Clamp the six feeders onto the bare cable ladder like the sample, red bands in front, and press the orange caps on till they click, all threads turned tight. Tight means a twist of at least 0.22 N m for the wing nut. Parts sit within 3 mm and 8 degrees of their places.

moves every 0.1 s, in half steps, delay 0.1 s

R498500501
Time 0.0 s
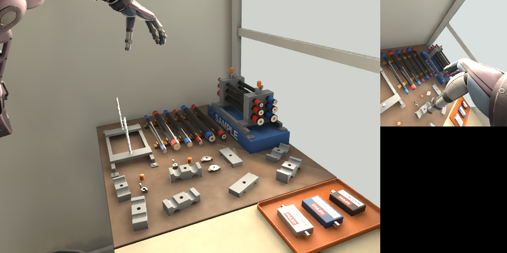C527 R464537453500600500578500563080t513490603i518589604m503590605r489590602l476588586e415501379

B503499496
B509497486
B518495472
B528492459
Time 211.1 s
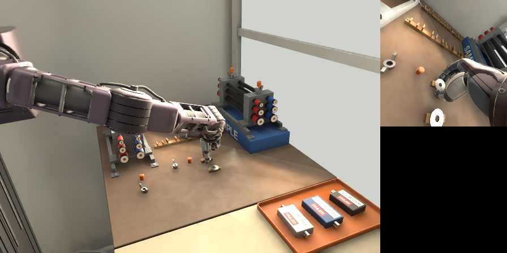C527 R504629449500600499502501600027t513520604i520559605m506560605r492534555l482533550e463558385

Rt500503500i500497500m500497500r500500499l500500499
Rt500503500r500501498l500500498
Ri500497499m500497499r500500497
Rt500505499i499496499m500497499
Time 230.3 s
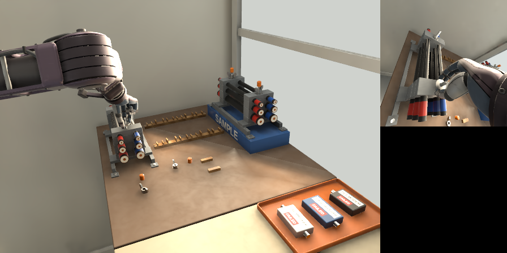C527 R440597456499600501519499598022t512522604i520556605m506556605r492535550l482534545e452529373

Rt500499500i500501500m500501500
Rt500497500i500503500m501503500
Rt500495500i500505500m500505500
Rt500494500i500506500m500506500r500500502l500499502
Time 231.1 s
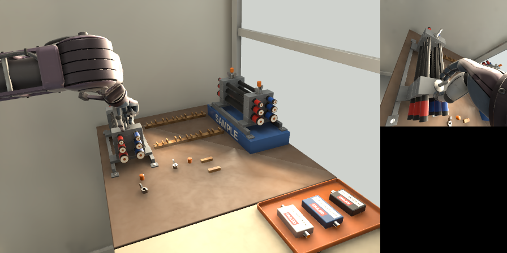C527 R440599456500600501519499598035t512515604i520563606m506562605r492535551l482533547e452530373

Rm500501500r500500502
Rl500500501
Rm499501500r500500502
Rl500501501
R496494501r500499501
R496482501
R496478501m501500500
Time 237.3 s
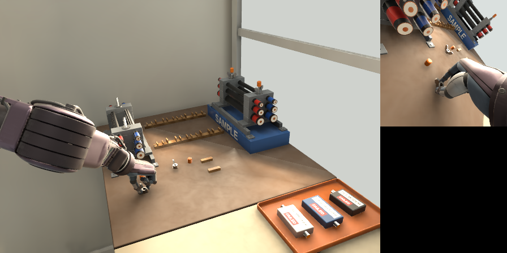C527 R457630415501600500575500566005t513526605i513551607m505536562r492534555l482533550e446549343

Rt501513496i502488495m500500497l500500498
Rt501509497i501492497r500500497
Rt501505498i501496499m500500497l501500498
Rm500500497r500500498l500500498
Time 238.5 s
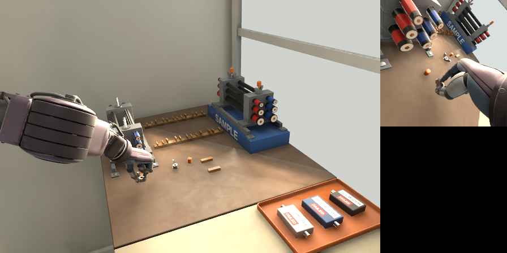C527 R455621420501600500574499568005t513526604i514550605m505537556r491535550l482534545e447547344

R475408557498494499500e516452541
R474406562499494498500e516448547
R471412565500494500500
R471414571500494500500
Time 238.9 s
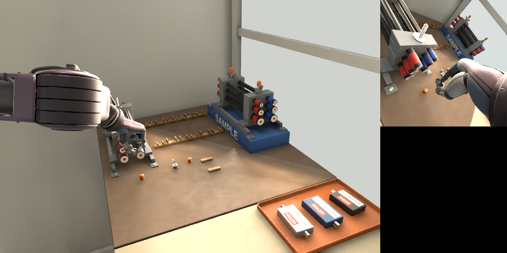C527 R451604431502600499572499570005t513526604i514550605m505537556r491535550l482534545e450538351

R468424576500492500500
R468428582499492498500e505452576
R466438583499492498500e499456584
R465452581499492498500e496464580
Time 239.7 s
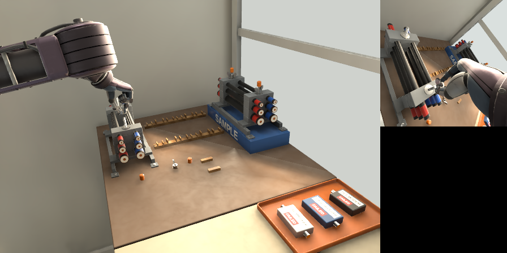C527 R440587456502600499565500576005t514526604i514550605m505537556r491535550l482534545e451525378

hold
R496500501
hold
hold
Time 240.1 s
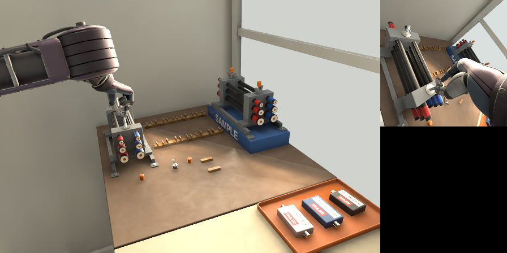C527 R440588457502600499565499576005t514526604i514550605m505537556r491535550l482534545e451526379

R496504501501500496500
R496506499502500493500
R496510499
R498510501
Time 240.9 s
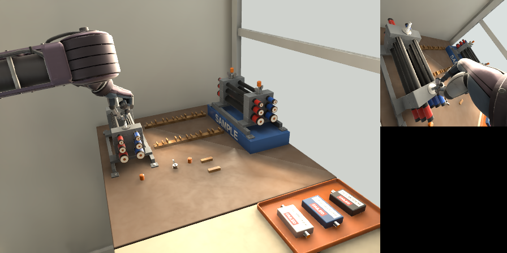C527 R440591457505600500565497576005t514526604i514550605m505537556r491535550l482534545e451529380

R496512501
R496512501t499505499
R498512501
R498512501
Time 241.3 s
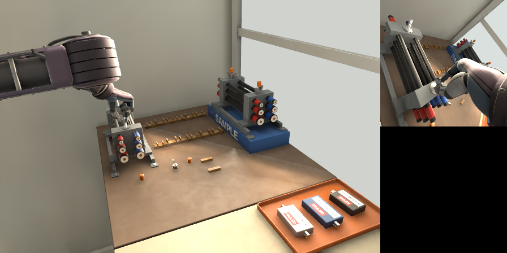C527 R440593457505600500565497576005t514526604i514550605m505537556r491535550l482534545e451530380

R498512501
R496510501
R496510501
R498510501
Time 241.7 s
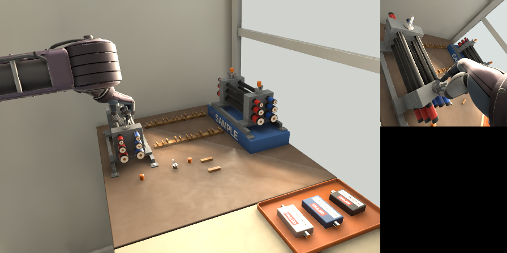C527 R440596457505600500565497576005t513526604i514550605m505537556r491535550l482534545e451532380

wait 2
R499502502t501507498i500495498
Rt502508498i501493498m500501499r500501499
Rt502509497m500501498l500500499
R498502501t501505499i501496499m500500499
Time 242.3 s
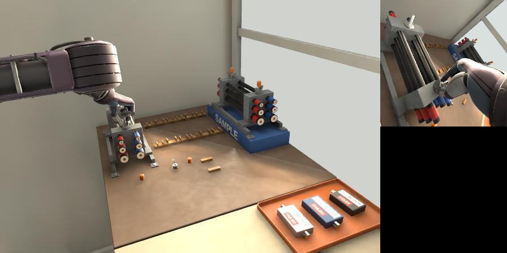C527 R440597457505600500565497576004t513527604i514550605m505537555r491535549l482534545e452533381

Rt499500500i500501500m500499501r500499501l500500501
Rt499497500i499503500r500499501l500500501
Rt499495500i499504500
Rt500489500i500512500m500500502r500500501l500500501
Rt500479500i500518500r500500503
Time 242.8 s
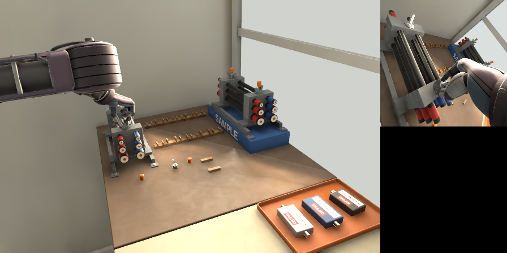C527 R440598457505600500565497576009t513523604i513553605m505536556r491534550l481534545e452533381

Rt500474501i499530500m500500502l500500501
Rt501478500i500525499m500500504r500500503l500500501
Rt500484498m500500504l500500501
Ri500507498r500500502l500500501
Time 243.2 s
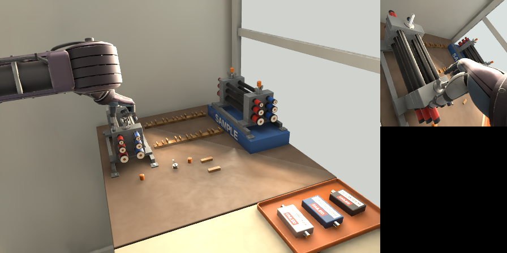C527 R440598457505600500565497576052t513495605i513584605m505536560r491534553l481534547e452533381

Ri500504499l501500501
Rm500500501l501500501
Rr500499501
R497498497498500501500l500500501
R495494483495500506500m500501501e499484490
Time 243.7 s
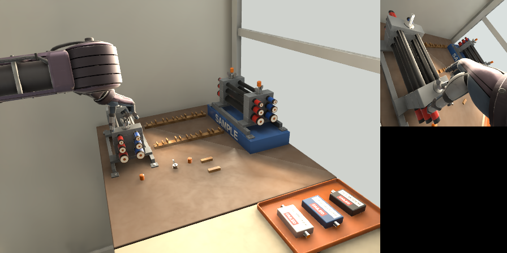C527 R440597457505600500565497576060t513490603i513589604m505536562r491534555l482534548e452533381

R496490464491500511500
R498490449487500514500
R497490440485500515500l500499501
R484490444485500515500
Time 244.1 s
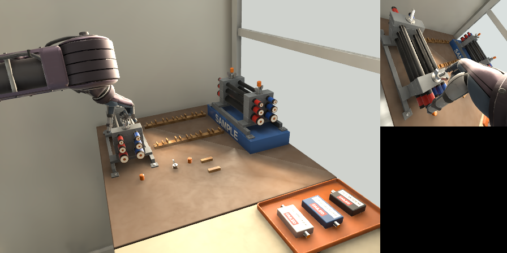C527 R440596449498600494565506576061t513490603i513589604m505537563r491533555l482534549e452530376

R468490455485500515500
R452492478485500515500l501500501
R447494505485500515500
R460496528485500515500
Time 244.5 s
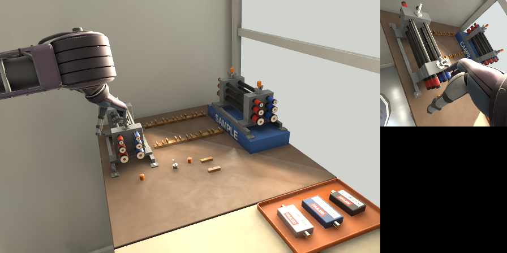C527 R433594441488598485564519575061t513490603i513589604m505537563r491533556l482533550e452528371

R478496540487500512500e496486551
R492498536492494509500
R498500528497488503500
R508500521500484500500
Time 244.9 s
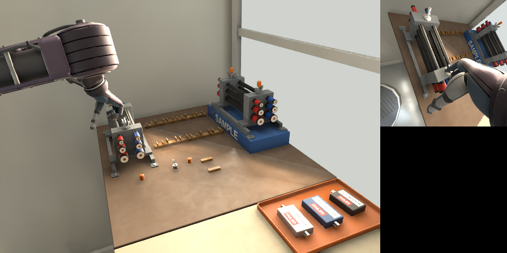C527 R429594448482596477560530574061t513490603i513589604m505537563r491533556l482533550e451526380

R516500520502482499500
R521500517500482500500
R526500511500484500500i500506498
R530502504500484500500i500507498
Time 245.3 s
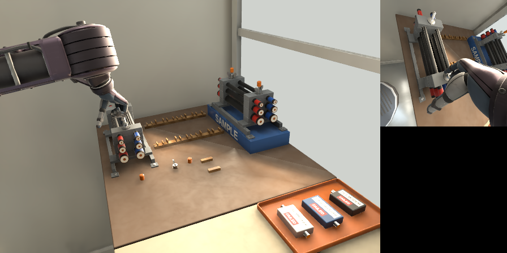C527 R432594450484595475551530581058t513490603i513584605m505537563r491533556l482533550e451526381

R532502495502484499500i499507497
R529502485501484498500i499507497
R525500478499484498500
R517500474499484498500i498505498
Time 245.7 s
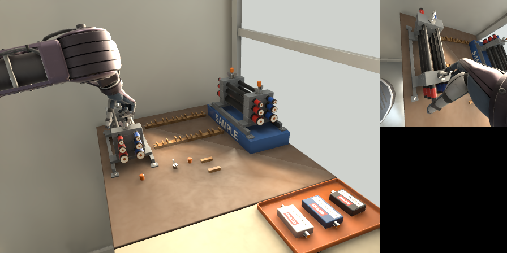C527 R438594450487596474543529585060t513490603i514588604m505537563r491533556l482533550e451527378

R509500472500484500500
R500502471500484500500i497501499
R494500471498484501500
R485500477498484501500i498496502
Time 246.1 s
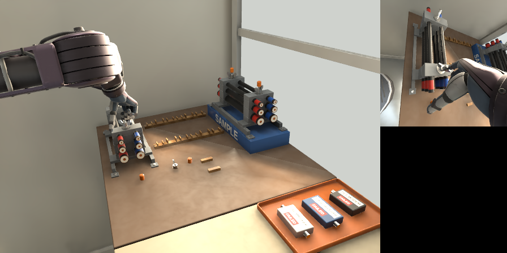C527 R440594444490596473532529590064t513490603i513596601m505537563r491533556l482533550e452528372

R480500483500484500500i499494503
R477500492500484500500i500492504e499492496
R472500498500482500500i502491504
R473500508498482501500i503491504
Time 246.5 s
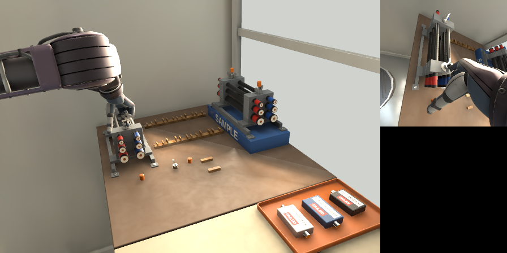C527 R438594442493596472523529593062t513490603i508592602m505537563r491533556l482533550e452527369

R471500517498480501500i503494503
R484500525500482500500i503498501
R496500528500482500500i503501500
R505500526500482500500i504504499
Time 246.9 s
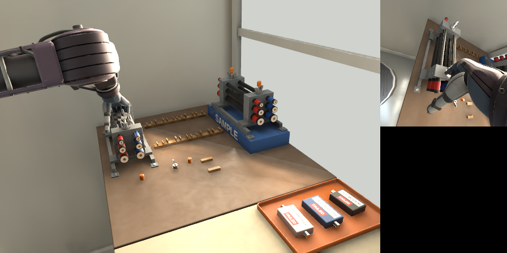C527 R435594445497596471512529595057t513490603i511582606m505537563r491533556l482533550e452527373

R514500525500482500500i503507498
R521500521500482500500i503508498
R527500515500482500500i501508498
R531500506500484500500i500507498
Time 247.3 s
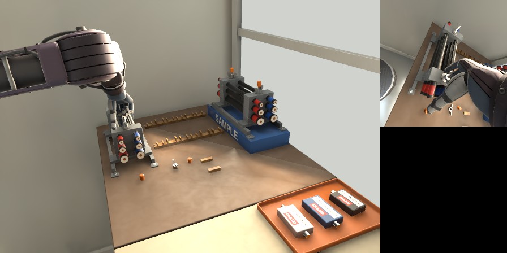C527 R438594448499596471502529596058t513490603i515585605m505537563r491533556l482533550e451528376

R533500499500484500500i500505498m500499500
R528498490499484498500i499504498
R525498485499484498500i497502499
R517500479500484500500i496501499
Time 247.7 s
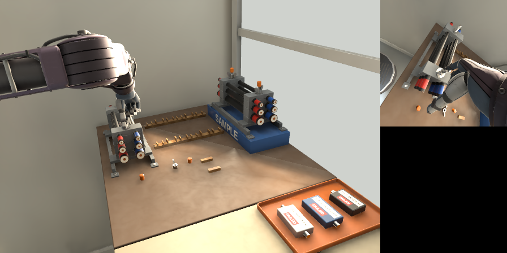C527 R444594449503596471490529595061t513490603i517591603m505536563r491533556l482533550e452529375

R511500474500484500500
R503500474500484500500i497497501
R495498476499486498500i497495502
R484498480i498492503
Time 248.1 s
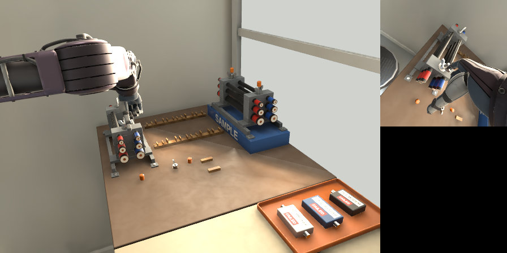C527 R447595444507596472479529593064t513490603i513596601m505536563r491533556l482533550e452531371

R476500482i499490504e499488488
R469500488i502490504e499490496
R465500495i503491503
R463500509i503494502
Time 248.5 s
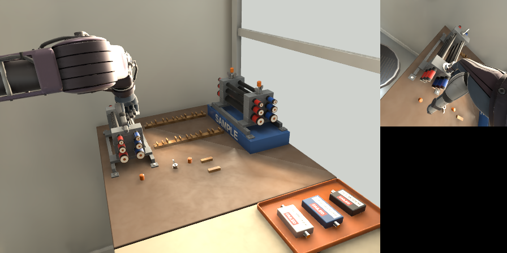C527 R444594442508596472478529593060t513490603i509588603m505536563r491533556l482533550e452529369

R470500517i503497501
R478500523i503500501
R487500527i504501500
R496500528i504502500
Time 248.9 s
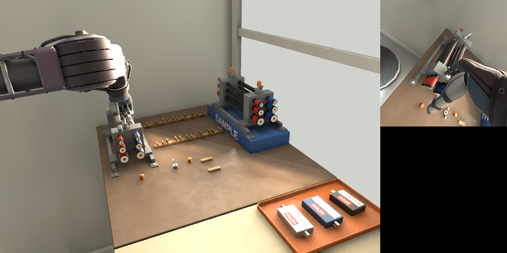C527 R440594444508596472477529593056t513490603i511581606m505536563r491533556l482533550e452529372

R501500527i504503499
R511500522i502505499
R518500518i500506499m500501500
R524500510500500500500i500505499
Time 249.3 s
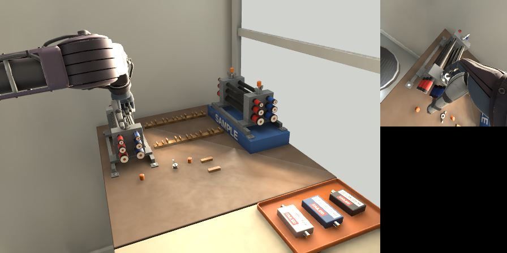C527 R441594449508596471477530593056t513490603i516580606m505536563r491533556l482533550e452530376

R526500503i500502499
R525500493i499500500
R521500488i497497501
R516500489i496494502
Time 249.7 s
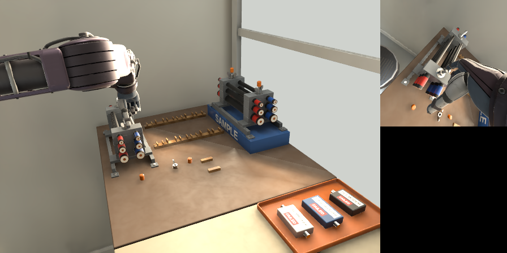C527 R445595449508596472476529592059t513490603i519586605m505537563r491533556l482533550e452531376

R507500494i495492502
Ri496492501
Ri496493501
Ri496494501
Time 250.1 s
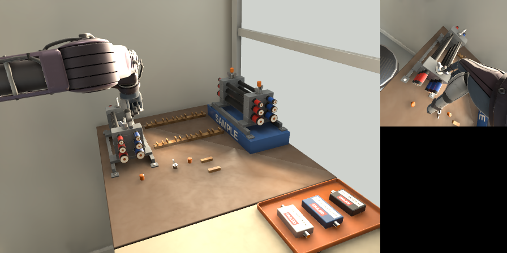C527 R447594448508596472476529593058t513490603i514584605m505537563r491533556l482533550e452531375

Ri496492502
Ri498493501
R497500497i499495501
R499500490i500498500
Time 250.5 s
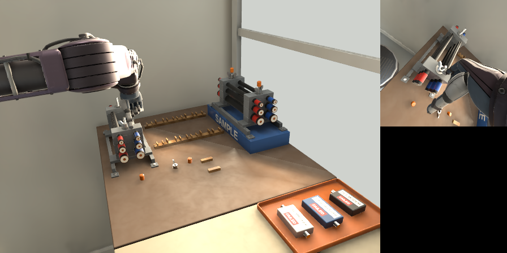C527 R447594448508596472476529593056t513490603i510580606m505537563r491533556l482533550e452531375

R500500479i500502499
R497498474i500505498
R488498474i501507498
R481498478i501508497e499494484
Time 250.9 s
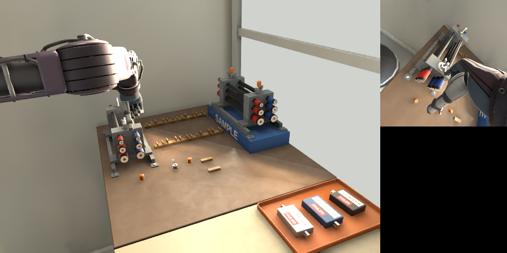C527 R447594444508596472477529593056t513490603i510580606m505537563r491533556l482533550e452531372

R475500484i502508497e499492484
R472500491i502508497e499492496
R470500498i503508497
R471500508i504507498
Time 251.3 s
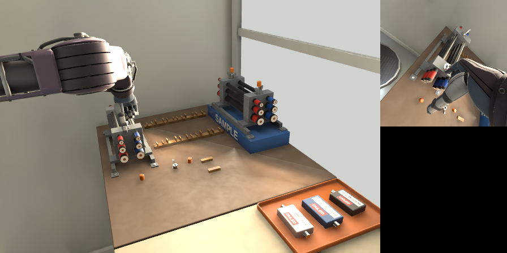C527 R443595441508596471477530593059t513490603i511586605m505537563r491533556l482533550e452530369

R473498516i504507498
R479498523
R485498527i503507498
R494498529
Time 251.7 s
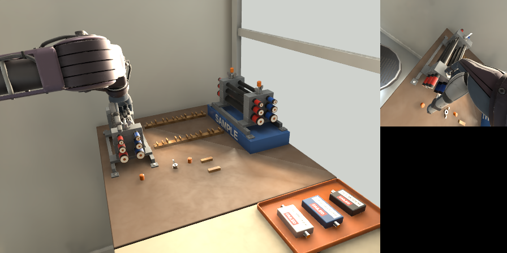C527 R440595444508595471477530593060t513490603i514587605m505537563r491533556l482533550e452529372

R502498529i501507497
R513498523i500505498
R520500519
R524500512i499504498
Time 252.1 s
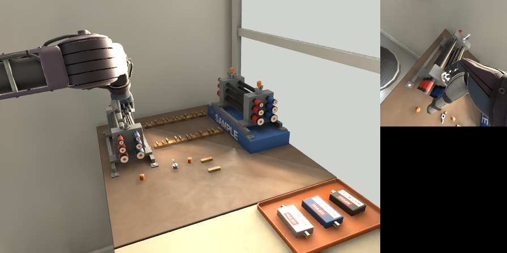C527 R440594449508595471476530592061t513490603i516591604m505537563r491533556l482533550e452530376

R524500505i498502499
R524500495i498500500
R521500488
R517500480i497497501
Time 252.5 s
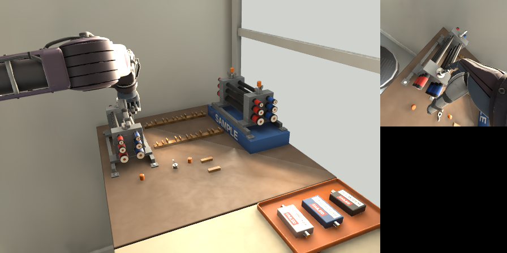C527 R445595449508596472476529593063t513490603i516594602m505537563r491533556l482533550e452531376

R510500476i497496501
R500500473i496494502
R492498473i497494502
R483498476i498493502
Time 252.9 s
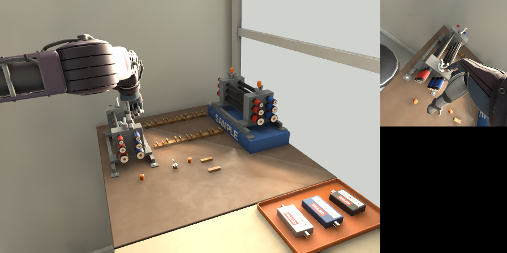C527 R447595446508596472476529593063t513490603i513594602m505537563r491533556l482533550e452531372

R477500479i500492503e499488482
R471500487i501492503e499490490
R469500494
R466500504i503494502
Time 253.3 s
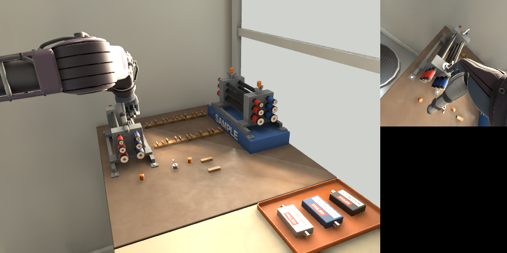C527 R444594442508596472477529593060t513490603i509588603m505537563r491533556l482533550e452529369

R470500511i503496501
R475500520
R482500524i503498501
R489500528i504500501
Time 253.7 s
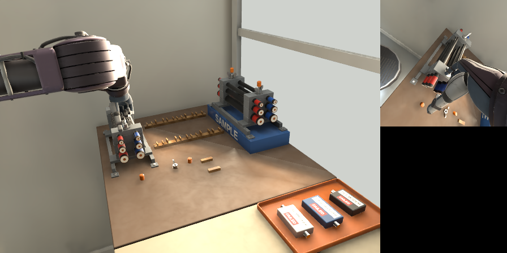C527 R440594444508596472477529593056t513490603i510580605m505537563r491533556l482533550e452529371

R498500528i504501501
R505500526502498501500i504503500
R512500521i502506499
R517502516504500501500i501510498
